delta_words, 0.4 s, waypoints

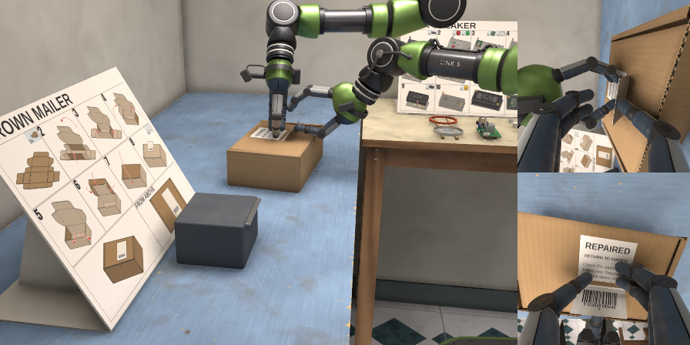R 38 357 1233, -4 100 2, 6 -2 100, 31, tips 0 -24 145, 12 24 147, -12 24 147. L 84 326 1219, -91 31 28, 29 95 -9, 32, tips 0 28 146, 12 -22 147, -12 -22 147. Base. Camera 1252, 0 35 94, 100 1 0

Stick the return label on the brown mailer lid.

R down 6 away 1 tipaway 1 open 3t500497501i500500500m500501500 L right 9 up 19 near 2 tipaway 1 tipleft 4 close 13t500488497i500500500m500500500 B500500500
